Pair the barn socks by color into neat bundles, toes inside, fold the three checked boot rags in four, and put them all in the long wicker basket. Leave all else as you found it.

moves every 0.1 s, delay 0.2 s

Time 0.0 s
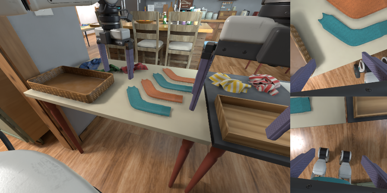C537 R543544287500600500585500447128e592489231 L471555363500600500585500447128e417495310 E532537

hold
E491500
E469499
E436498
E403496
E377495
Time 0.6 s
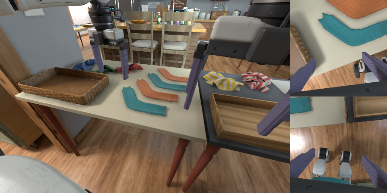C537 R536544291500600500590500457128e590489241 L456555358500600500590500457128e408495300 E526537

E362495
E359495
E369495
E392496
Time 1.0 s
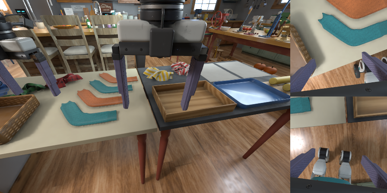C536 R494544300500600500599500512128e567489287 L391556313500600500599500511128e382495239 E493536

E425497
hold
hold
hold
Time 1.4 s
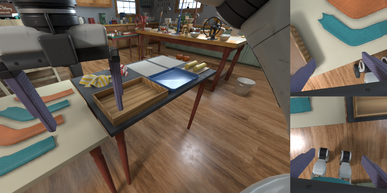C535 R466545291500600500588500548128e539490307 L365556265500600500588500548128e385496193 E471535

hold
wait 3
E507506
E529525
E561551
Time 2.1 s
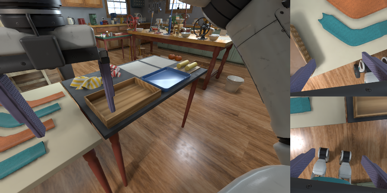C535 R465545291500600500587500550128e537490308 L365556263500600500587500550128e386496190 E470535

E588573
E598582
E587573
E558548
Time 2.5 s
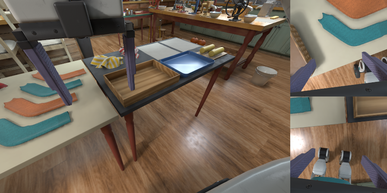C548 R484539301500600500597500526128e558484298 L379551299500600500597500526128e381490224 E485548

hold
hold
hold
hold
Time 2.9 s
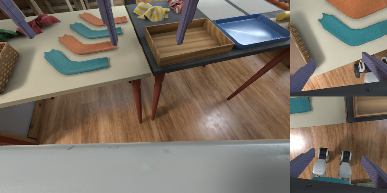C560 R502535306500600500600500501128e574480286 L401546331500600500600500501128e384486258 E500560

hold
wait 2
B500500505
B501500514
B502500524
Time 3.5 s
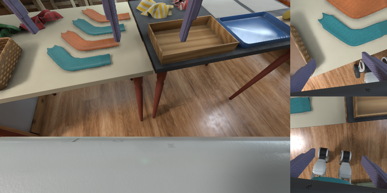C560 R503535306500600500600500500128e574480285 L402546332500600500600500500128e384486259 E500560

R499500500 L499500500 B503500534
L499500499 B504500544
B504500553
B505500561
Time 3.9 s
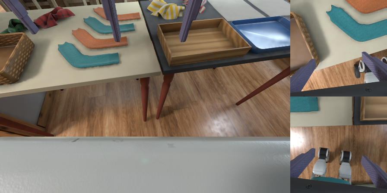C560 R503535306500600500600500500128e574480285 L402546332500600500600500500128e384486258 E500560

R499500500 L499500500 B505501567
B505501571
B506500575
L500500499 B506500578
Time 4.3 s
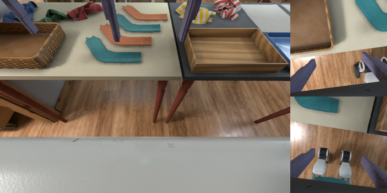C560 R503535306500600500600500500128e574480285 L401546331500600501600500500128e384486258 E500560

B506500579
B506501578
B506501576
B506500572
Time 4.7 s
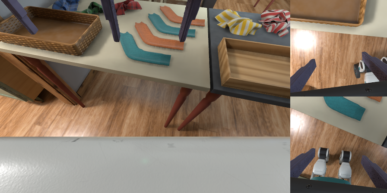C560 R503535306500600500600500500128e574480285 L401546331500600501600500500128e384486258 E500560

B505500567
B505500561
B504500554
B504500546
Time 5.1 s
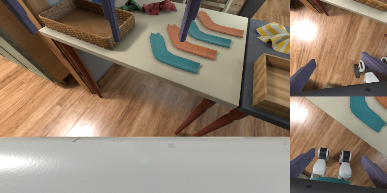C560 R503535306500600500600500500128e574480285 L401546331500600501600500500128e384486258 E500560

R501500500 L501500500 B503500536
R501500500 L501500501 B502500526
B501500516
R501500500 L501499501 B502500506
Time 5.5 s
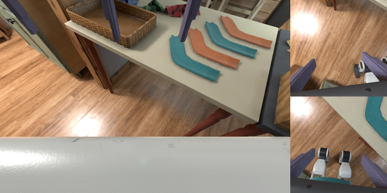C560 R503535306500600500600500500128e574480285 L401546332500600501600500500128e384486258 E500560

B508500501
B520500500
L500501501 B534500500
B546500500
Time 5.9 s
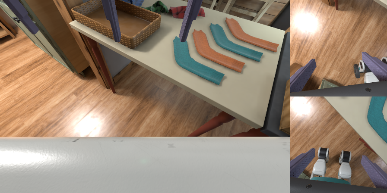C560 R503535306500600500600500500128e574480286 L402546332500600501600500500128e384486259 E500560

B554500500
B559500501
R500500500 B561500501
B559500500
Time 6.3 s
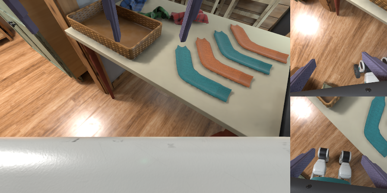C560 R503535306500600500600500500128e574480285 L402546332500600501600500500128e384486259 E500560

B554500500
B546500500
B536500500
B523500500
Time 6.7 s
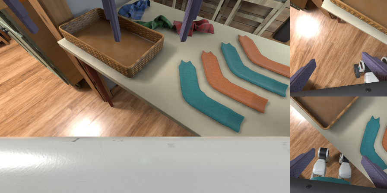C560 R503535306500600500600500500128e574480285 L402546332500600500600500500128e384486258 E500560

B510500500
B502500495
B501500483
B504500469
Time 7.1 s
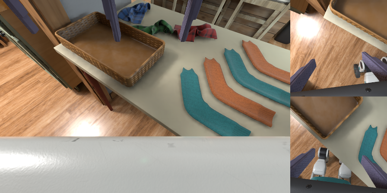C560 R503535306500600500600500500128e574480285 L402546332500600500600500500128e385486259 E500560

L501501501 B508500457
L501501501 B510500447
R501500500 L501500501 B511500438
B512499431
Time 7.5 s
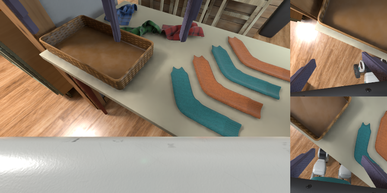C560 R503535306500600500600500500128e574480285 L402546332500600500600500500128e385486259 E500560

R501500500 B512499427
L501500501 B512499426
B512499426
B512499429
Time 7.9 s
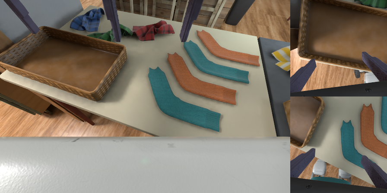C560 R503535306500600500600500500128e574480285 L402546332500600500600500500128e385485259 E500560

B511500435
B510500443
L499500499 B508500452
B506500463
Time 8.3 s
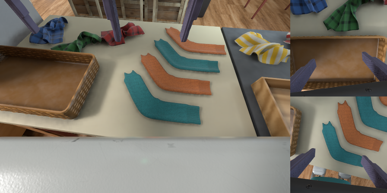C560 R503535306500600500600500500128e574480285 L402546332500600500600500500128e385485259 E500560

B504500476
L499500499 B502500489
R499500500 L498500499
hold
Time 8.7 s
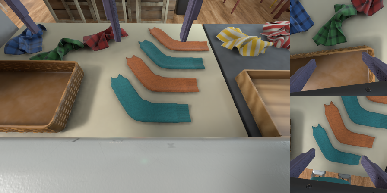C560 R503535306500600500600500500128e574480285 L402546332500600500600500500128e385485259 E500560

hold
R500500500
hold
hold
hold
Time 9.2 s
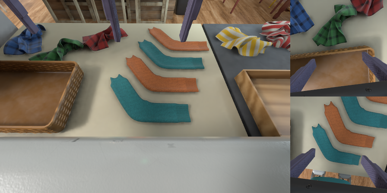C560 R503535306500600500600500500128e574480285 L402546332500600500600500500128e384486259 E500560

L499500500
L496499499501499500500
L493497497
L491496496501498500500
L489495496502498500500e497497490
L486494495502497499500e496496487
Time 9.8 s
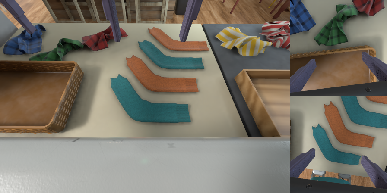C560 R503535306500600500600500500128e574480285 L399545331500600502600500502128e383486257 E500560

L484494493502497499500e494499486
L482495491503496499500e492501484
L481495490503496499500e492501482
L480494489503496499500e492502481
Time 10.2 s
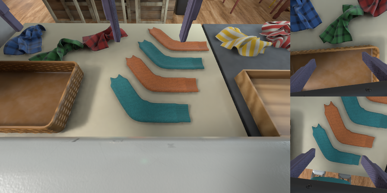C560 R503535306500600500600500500128e574480285 L392543328501600506600498507128e380485250 E500560

L479496488503496498500e491504480
L479498487503495497500e490506478
L480499486504495496500e490507477
L481501486504496496500e490509477
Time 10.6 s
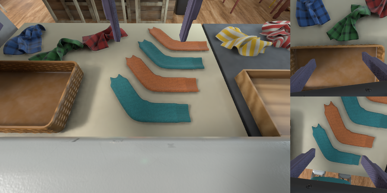C560 R503535306500600500600500500128e574480285 L383541322504599511599494513128e376487241 E500560

L483503486504497496500e489512478
L485506486503497495500e489515479
L488508487503498494500e490517481
L492511489504499493500e491519482
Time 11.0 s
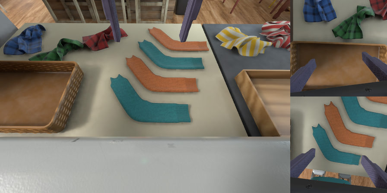C560 R503535306500600500600500500128e574480285 L375542316511598518597486518128e371493231 E500560

L496513492504500492500e491521484
L501514494504501492500e491523487
L506515497504502492500
L510515500504503492500
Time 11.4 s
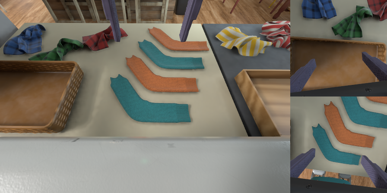C560 R503535306500600500600500500128e574480285 L374548313522594525595473517128e367503224 E500560

L515515503504504492500e494525497
L520513506505506492500e494528502
L525512510505508493500e495528506
L530509512505509493500e496525511
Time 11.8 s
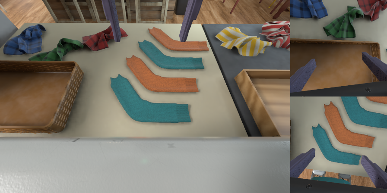C560 R503535306500600500600500500128e574480285 L380554314536589530592461508128e364515222 E500560

L534507513505510494500e497523514
L537503514506511495500e498520517
L539501514506512496500e500518520
Re500499500 L541497514506513497500e501514522
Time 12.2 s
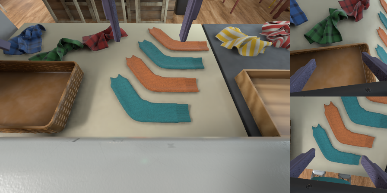C560 R503535306500600500600500500128e574480285 L395557320548582530588453491128e363525228 E500560

L542494514506513498500e501510524
Re500500500 L546491513507515499500e504505526
L544491511506514500500e504502526
Re499500500 L541489508506513501500e505497524
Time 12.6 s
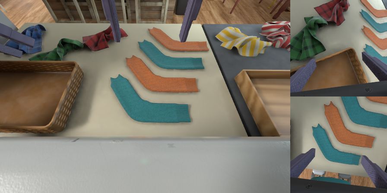C560 R503535306500600500600500500128e574480285 L413555326556578527582452469128e364530239 E500560

Re499500500 L539488506506513503500e506493523
Re499500500 L537487504507513504500e507490522
L535488502507513505500e508488521
L532488501506512505500e508487520
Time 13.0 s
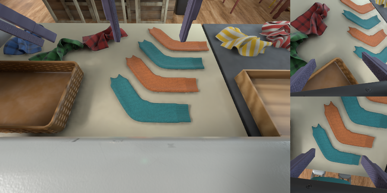C560 R503535306500600500600500500128e574480285 L430550328557579522576459449128e366527249 E500560

L529489499506511506500e508483517
L525490498506510507500e508483515
L522491498505509507500e508482513
L519492498505508507500e508480510
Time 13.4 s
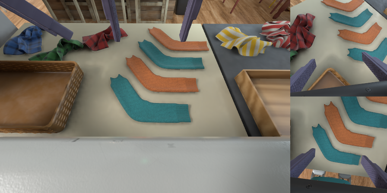C560 R503535306500600500600500500128e574480285 L443545328553582520569472433128e370520257 E500560

L516492497505507507500e508482509
L513493497504506507500e507482506
L511495498504505507500e507482505
L509495498504505506500e506484503
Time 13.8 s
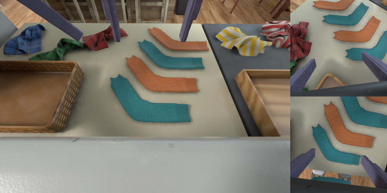C560 R503535306500600500600500500128e574480285 L451542327546587520563484424128e373512261 E500560

L507496498503504506500e506484502
L505496498503503505500e506485501
L504496498503503505500e504489500
L503497498502502504500e504491501
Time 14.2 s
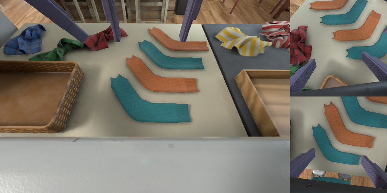C560 R503535306500600500600500500128e574480285 L454540326539589523559494420128e376505262 E500560

L502498499502502503500
L501499500501501502500
L501499500
L501499500500500501500
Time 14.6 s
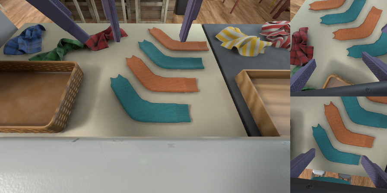C560 R503535306500600500600500500128e574480285 L455539326535591524557500418128e377502263 E500560

L500500500
hold
hold
R501501501500500500488 L501501501500500500488
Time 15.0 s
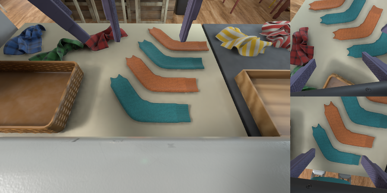C560 R503535306500600500600500500128e574480285 L455539326534591524557500418128e378502263 E500560

R508505505 L506504507e506495505
R516510510500500500477 L512508514499501501477
R523515515 L520511521498502502500
R528518518500500500469 L524515527498501503465
R533521521 L527518531499501503500
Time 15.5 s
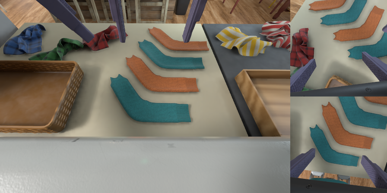C560 R508538309500600500600500500113e579483286 L459541330534591523556500417120e383499269 E500560

R536523523500501500488 L529519533500501502489
R537524524e526515499 L530520534499500502500e535499529
R536524523500500500488 L530520534499500502488e538500528
R534524522 L529520532500501502500e538504526
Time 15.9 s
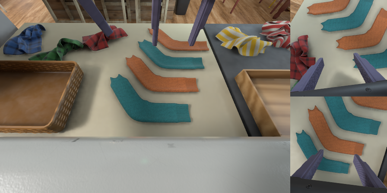C560 R522547319500600500600500500082e591490286 L471549344530593519555500416082e397498283 E500560

R530524521500500499495 L526521529500501502495
R526523518 L523521525500500502500
R523523516501500500495 L521522522500500501495
R521524516 L521524520500500501500
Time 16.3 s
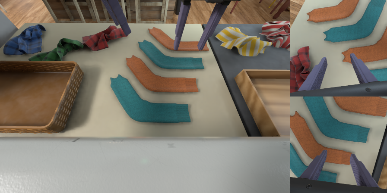C560 R536558328500600499600500500065e599497286 L483558357527595517554500416065e414502293 E500560

R521526517500500500495 L521525520500500501494
R520526516 L520526519500499501500
R519525515501501499495 L519525518500500502495
R518522514501501499500 L518523516500500502500
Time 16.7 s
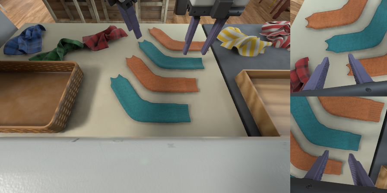C560 R546569335499600499600501500055e603504286 L492569366525595516554500416054e427509300 E500560

R515520512500500500494 L516521515500500501495
R512517510e502505500 L512517512500500501500
R509513507 L509512509499500501500
R505506504 L506506505500499501500
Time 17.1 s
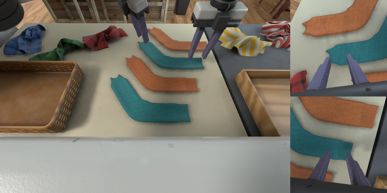C560 R553579341500600499600500500044e605508287 L499579373523596514554500416044e441516302 E500560

hold
hold
hold
hold
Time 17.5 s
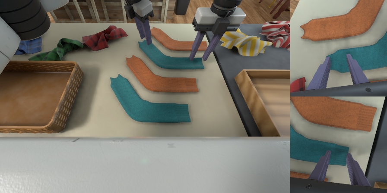C560 R555581343500600499600500500044e605509287 L501581374522597514554500416044e445517302 E500560

hold
R500504500 L500504500
R500509500 L500509500
R500513500 L500512500
R500513500 L500512500e500501500
